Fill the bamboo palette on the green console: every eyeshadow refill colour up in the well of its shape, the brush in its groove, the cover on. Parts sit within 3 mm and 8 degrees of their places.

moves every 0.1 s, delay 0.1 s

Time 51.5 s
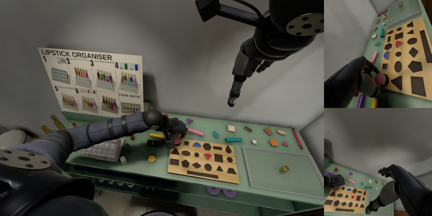C549 R543558317500600500541500591096t515488623i521606624m504606625r487607622l472604602e592488243 L517653333500600500410500457021t515478625i515429626m507456566r490459559l478459553e416611306

hold
hold
L501502500
L501505500500499500500
hold
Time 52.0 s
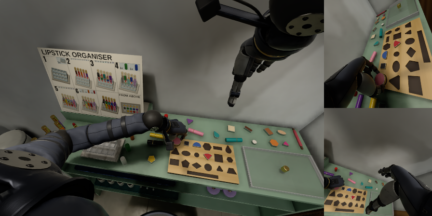C549 R543558317500600500541500591096t515488623i521606624m504606625r487607622l472604602e592488242 L516653332500600500410500457021t515478625i515429626m507456566r490459559l478459553e416611305

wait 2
Lt500496499i500504499
Lt500501500i500501500
Lt500502500i500498500
Lt500502500i500497500
Lt500503500i500495500
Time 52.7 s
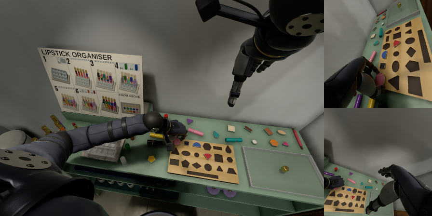C549 R543558317500600500541500591096t515488623i521606624m504606625r487607622l472604602e592488243 L517654332500600500410500457023t515480625i515429626m507456566r490459559l478459553e416612305

Lt500504500i500493500m500500502r500500502l500500502
Lt500502500m500501505r500500503l500501504
Li500495500m500500506r500500504
Lm500500506r500499503l501501504
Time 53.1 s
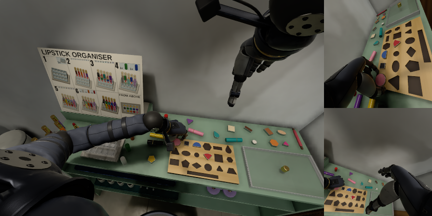C549 R543558317500600500541500591096t515488623i521606624m504606625r487607622l472604602e592488242 L517654332500600500410500457029t514484625i515423626m507456568r490459560l478460555e416612305

Lr500500502
Li500500499r500500502
Lm500500501l500500501
Li500501500
Li500502501r500501501
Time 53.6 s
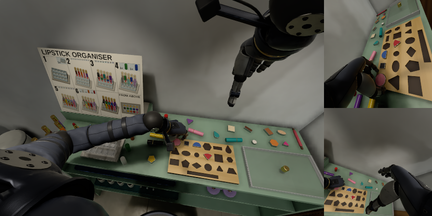C549 R543558317500600500541500591096t515488623i521606624m504606625r487607622l472604602e592488242 L517654332500600500410500457029t514483625i515422625m507456574r490458564l478461559e416612305

hold
L501497501501501501500t501501500i500501500r500501501
L503492504
L508491511504503502500
L514495520507506503500
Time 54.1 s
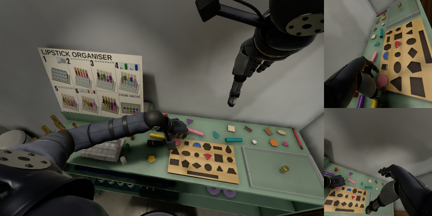C549 R543558317500600500541500591096t515488623i521606624m504606625r487607622l472604602e592488242 L518652334499600502409500458029t515484625i515423625m507456574r490460565l478461559e417611306

L520498527510508504500
L522500531512509504500e525495518
L523501533513509504500
L523502534513509504500
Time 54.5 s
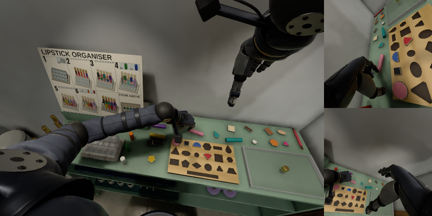C549 R543558317500600500541500591096t515488623i521606624m504606625r487607622l472604602e592488242 L526651347494598518405500469030t515484625i515423625m507456574r490460566l478461559e427610312

L522503531512509503500
L519504528512508502500
L515505522510506501500
L510505515506504501500
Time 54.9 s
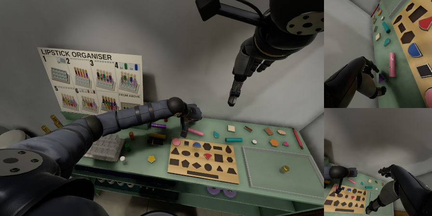C549 R543558317500600500541500591096t515488623i521606624m504606625r487607622l472604602e592488242 L535653361492593536402499481030t515484625i515423625m507456574r490460566l478461559e437608318

L505504508504503500500
hold
hold
L500500500
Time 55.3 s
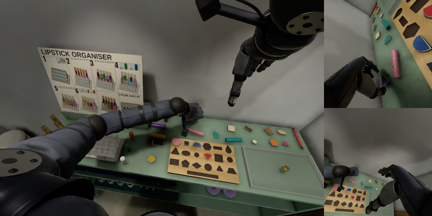C549 R543558317500600500541500591096t515488623i521606624m504606625r487607622l472604602e592488242 L537654364493591541401500485030t515484625i515423625m507456574r490460566l478461559e440607318

hold
L500504500t500495500i500505500
L500510499
L500511499499499500500t500495500i500505500
L500506499t500495500i500505500
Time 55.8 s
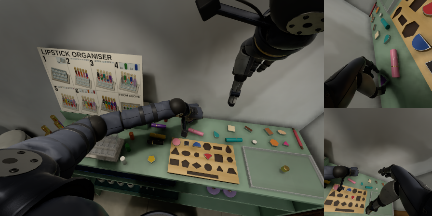C549 R543558317500600500541500591096t515488623i521606624m504606625r487607622l472604602e592488242 L537656364494591541401500485025t515481625i515426625m507456574r490460566l478461559e441608318

L500501500500500500500t500495500i500505500
Lt500495500i500505500
Lt500495500i500505500
Lt500498500i500501500
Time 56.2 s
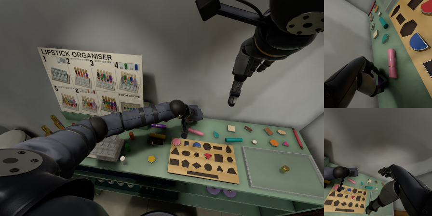C549 R543558317500600500541500591096t515488623i521606624m504606625r487607622l472604602e592488242 L537658364493591540401500484017t515476625i515432626m507456574r490460566l478461559e441609317

Lt500494499i500505499m500500499r500500499
Lt501493498i501507498m500500497r500500497l501500497
Lt501491498i501509498
L499496498500501500500t500494499i501506499m500500497r500500497
L498489495500502500500m500500497r500499498l500499498
L494484489500506500500r500499498
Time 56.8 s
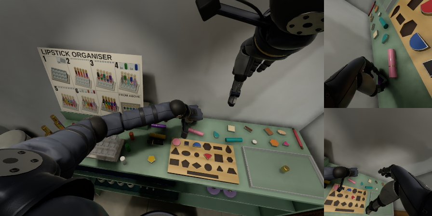C549 R543558317500600500541500591096t515488623i521606624m504606625r487607622l472604602e592488242 L537657364493591540401500485016t515475625i515433625m507456571r490460563l479461557e440608318

L489484480500511500500
L485488472500515500500
L483493468500517500500
L482497467499518500500
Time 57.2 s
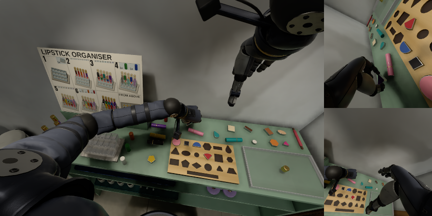C549 R543558317500600500541500591096t515488623i521606624m504606625r487607622l472604602e592488242 L533651356500591541400500500016t515475625i515432626m507456569r490459561l479460555e432605318

L483499467499518500500t501493499i501507499m500500499
L483500467500518500500i501508498r500500499l500500499
L483501467499518500500t501492498m500500498r500499498
L483500468499517500500l500500498
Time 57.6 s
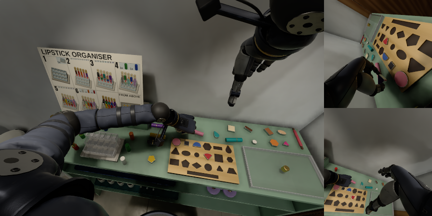C549 R543558317500600500541500591096t515488623i521606624m504606625r487607622l472604602e592488242 L526650341511591540404500527016t515475625i515433626m507456568r490459561l479460555e420601317

L483500468500517500500m500500498
L483502468499517500500
L485503471499516500500
L489505478500513500500
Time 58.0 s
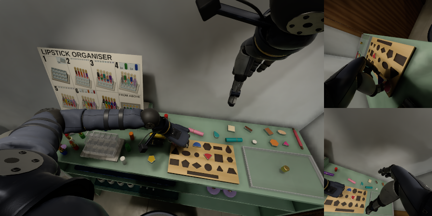C549 R543558317500600500541500591096t515488623i521606624m504606625r487607622l472604602e592488242 L519650327521591535414500551016t515475624i515433625m507456566r490458559l478460553e411596316

L493508486500508501500
L496508493499504501500t500493499i500507499
Lt500494499i500505499m500500501
Lr500500501l500500501
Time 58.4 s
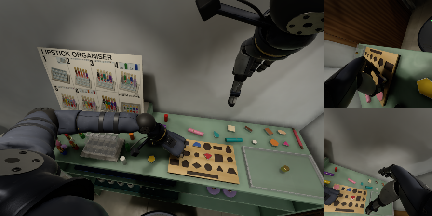C549 R543558317500600500541500591096t515488623i521606624m504606625r487607622l472604602e592488242 L515653320525591532422499562016t515475625i515433626m507456566r490458559l478460553e409595315

Li501506499m499500502
hold
L500500500
L499501500500501500500
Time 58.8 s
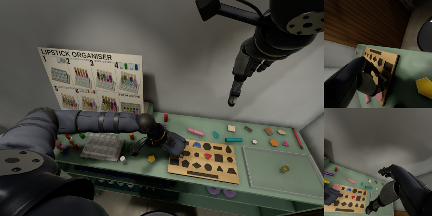C549 R543558317500600500541500591096t515488623i521606624m504606625r487607622l472604602e592488242 L515653320525592532422500562016t515475625i515432626m506456567r490458560l478460554e409595315

L499502499
L499503500
hold
L500501500
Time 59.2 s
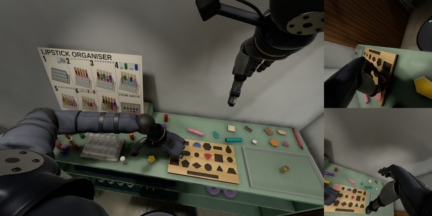C549 R543558317500600500541500591096t515488623i521606624m504606625r487607622l472604602e592488242 L515654320525592532422500563016t515475625i515432626m506456567r490458560l478460554e408595315

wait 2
Lt500497499i500503499
Lt500499500i500499500
Lt500502500i500498500
Lt500503500i500497500
Lt500504500i500496500
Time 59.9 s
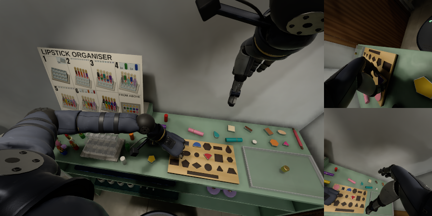C549 R543558317500600500541500591096t515488623i521606624m504606625r487607622l472604602e592488242 L515654320525591532422500563018t515477625i515432626m506456567r490458560l478460554e408595314

Lt500505500i500493500m500500502r500501502l500500501
Lt500503500m500501503r500502503l501501503
Lt500501500m500501504r500501504l501502503
Lt500499500i500497500m500500504r500501503l501501503
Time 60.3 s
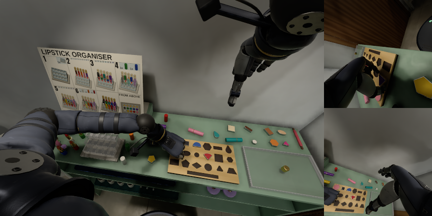C549 R543558317500600500541500591096t515488623i521606624m504606625r487607622l472604602e592488242 L515654320525592532422500563024t515481625i515426625m506457570r490459562l479460556e408595314

Lm500499503l500500502
Li500499500m500500502r500500502l500500502
Lm500500502
Lt501496499i501503499m500500501
Lt501492499i501507499m500500498r500500498l500499498
Lm500500497r500500497l501500497
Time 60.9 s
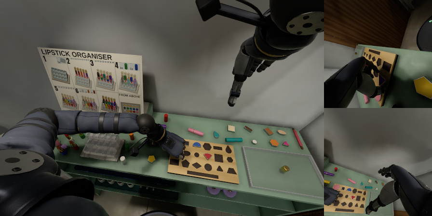C549 R543558317500600500541500591096t515488623i521606624m504606625r487607622l472604602e592488242 L515654320525592532422500563024t515480625i515425625m506457574r491460565l479461559e408595315

Lm500500497l501500497
Lt500501500m500500497r500500497l500500498e499511491
Li499497501m500500497e499520483
L500500499500501500500m500499499r499499500l500499500e500523481
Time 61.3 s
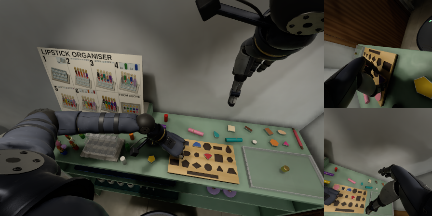C549 R543558317500600500541500591096t515488623i521606624m504606625r487607622l472604602e592488242 L515654320525591532422500563015t515474624i516431624m506457570r491460562l479461556e408597313

Lt500504501m500500502r499500502l500500502e502523480
Lt500504500i500498500r500500505l500500504e503523479
Lt500504500m500500502r500501503l500501503e505523478
Lt500502500m500500502r500500502l500500502e507524477
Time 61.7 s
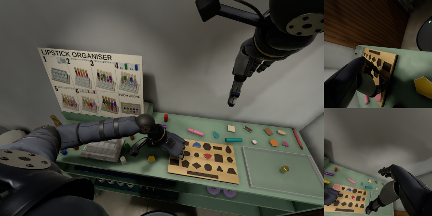C549 R543558317500600500541500591096t515488623i521606624m504606625r487607622l472604602e592488242 L515654319526592531423500564021t515478624i515427625m506457571r490460564l479461557e409607304

Lm500500502r500500501e509524476
L500500500m500500502e510523476
Lm500500502e507514485
hold
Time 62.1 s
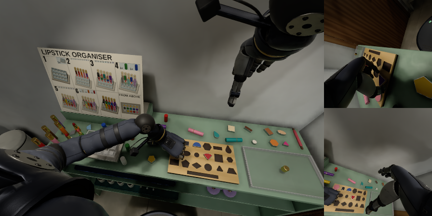C549 R543558317500600500541500591096t515488623i521606624m504606625r487607622l472604602e592488242 L515654320526591531423500564023t515480624i515426625m506457573r490460566l478461559e413617294

hold
L500499500
L498493500500499500500
L495487501500497501500
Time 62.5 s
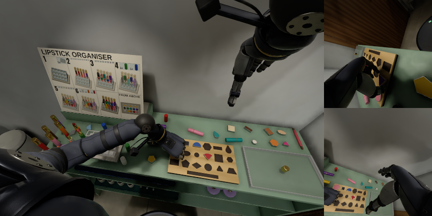C549 R543558317500600500541500591096t515488623i521606624m504606625r487607622l472604602e592488242 L515654320525592531423500564023t515480624i515426625m506457574r490460566l478461560e414618293

L486486501500493503500
L476487502500490505500
L470490502499487506500
L468494503499486506500
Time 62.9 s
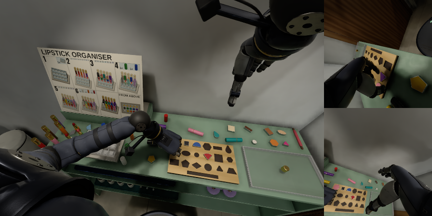C549 R543558317500600500541500591096t515488623i521606624m504606625r487607622l472604602e592488242 L508649320519592533417496556023t515480624i515426625m506457574r490460566l478461560e409615293

L470497503499487506500
L475498503499488506500
L482499502499491504500e489495493
L488500501499494503500
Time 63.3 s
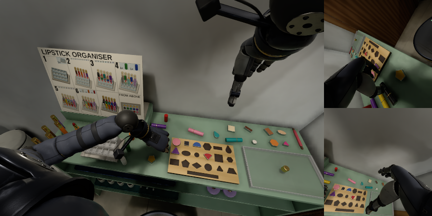C549 R543558317500600500541500591096t515488623i521606624m504606625r487607622l472604602e592488242 L495647321504594534408490538023t515480624i515426625m506457574r490460566l478461560e400610290

L494500501
L498499501
hold
hold
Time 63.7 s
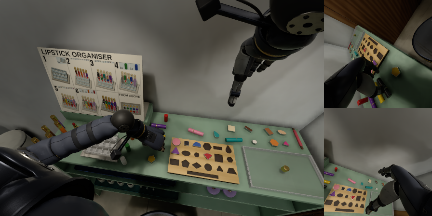C549 R543558317500600500541500591096t515488623i521606624m504606625r487607622l472604602e592488242 L491646322499594533407488534023t515480624i515426625m506457574r490460566l478461560e398609288

hold
Lt515494500i500491500m500498504r500500501
Lt541473492i500468496m498489532r499500517l501501506
Lt552453477i505447485m497446551r496473548l496492530
Lt537438461i508443473m498402530r493421546l487458544
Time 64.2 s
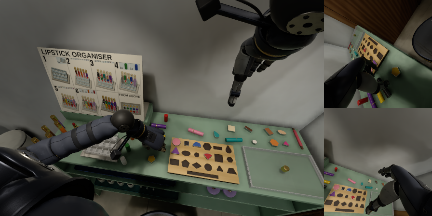C549 R543558317500600500541500591096t515488623i521606624m504606625r487607622l472604602e592488242 L491646322499594533407488534021t543466622i515406624m506454594r490461576l479462563e398609288

Lt502437454i508465479m500402495r493402517l479424524
Lt488459469i507485489r496425488l484425496
Li505493493r499468482l494455482
Lt492496500r500490491l501489492
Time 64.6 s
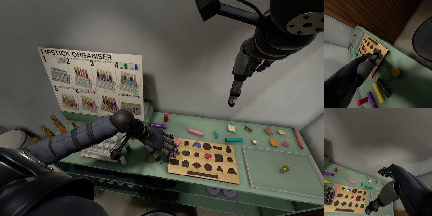C549 R543558317500600500541500591096t515488623i521606624m504606625r487607622l472604602e592488242 L491646322499594533407488534029t561399575i525360601m504350605r483364606l459385593e398609288

L499499500t496499501m500498498r500494494l501496495
L494494500500497501500
L488489501499494502500r500497497
L478487502498490504500t500499499l500499499
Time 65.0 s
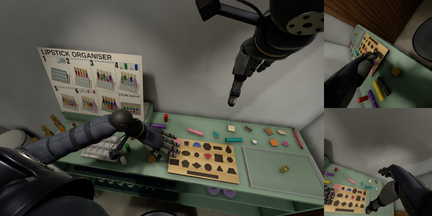C549 R543558317500600500541500591096t515488623i521606624m504606625r487607622l472604602e592488242 L489645322498594533406487531030t555397575i527356597m504347602r483356598l460378586e397608288

L469488504498486506500
L464490505497483507500
L462492505496482507500e479477492
L461493505496482507500e479475490
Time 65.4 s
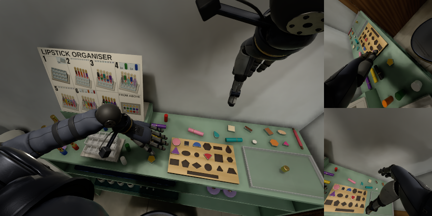C549 R543558317500600500541500591096t515488623i521606624m504606625r487607622l472604602e592488242 L475640323483595527403480510029t556396574i527356597m504347602r482355597l460377585e389600287

L461495505495482507500t501500500e480474491
L461496505495482506500e481473490
L460496506494482506500e483476488
L460497506494482506500t497499500e488484485
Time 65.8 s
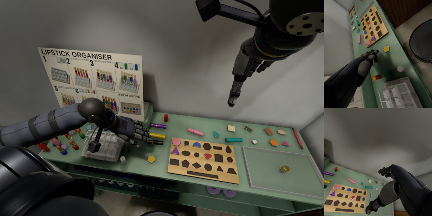C549 R543558317500600500541500591096t515488623i521606624m504606625r487607622l472604602e592488242 L457637325469594513405471485030t557396574i527356597m504347602r482355597l460377585e380588282

L460498506494481505500e492494481
L460498505494481505500e495501480
L460499505493482505500t501501500
L462500506493482504500
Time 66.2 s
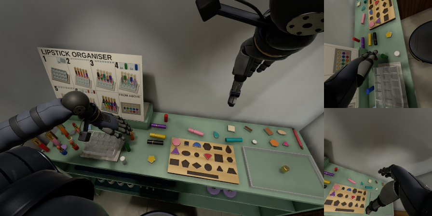C549 R543558317500600500541500591096t515488623i521606624m504606625r487607622l472604602e592488242 L439636327462592494415462463029t554395574i527356596m504347602r482355597l460377585e376585274

L463500506494482504500
L462500506494482503500
L461500506493482503500
L464500505493484502500
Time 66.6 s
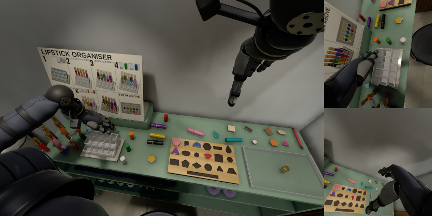C549 R543558317500600500541500591096t515488623i521606624m504606625r487607622l472604602e592488242 L422636329463589474430454445030t556396574i527356596m504347602r482355597l460377585e375587267

L469501504494486502500
L472501504495487502500
L473502504495487501500
L470507504495486501500
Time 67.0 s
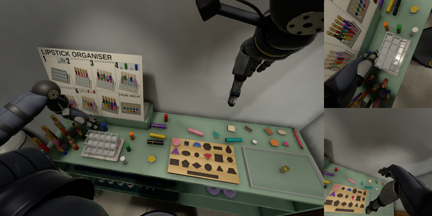C549 R543558317500600500541500591096t515488623i521606624m504606625r487607622l472604602e592488242 L408636330468585458444447436030t556397574i527356596m504347602r482355597l460377585e376587265

L469512505495486501500
L477515504496489501500
L487515502498494501500
L495509500
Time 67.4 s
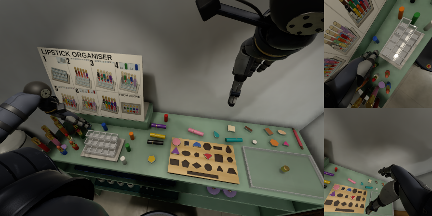C549 R543558317500600500541500591096t515488623i521606624m504606625r487607622l472604602e592488242 L398642331477581447457442430030t556397574i527356596m504347602r482355597l460377585e376588265

L499503499500500500500
hold
hold
hold
L501501500
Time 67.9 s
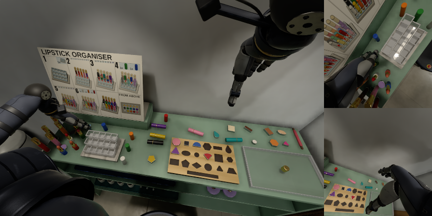C549 R543558317500600500541500591096t515488623i521606624m504606625r487607622l472604602e592488242 L397643331477581446458442430030t556397574i527356596m504347602r482355597l460377585e376588265

L501503500
L501504500
L501504500
L500504500
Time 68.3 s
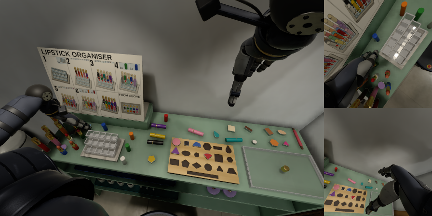C549 R543558317500600500541500591096t515488623i521606624m504606625r487607622l472604602e592488242 L397645331477581446458442430030t556397574i527356596m504347602r482355597l460377585e376588265

L500504500
L500505500m500501501
L500500500
hold
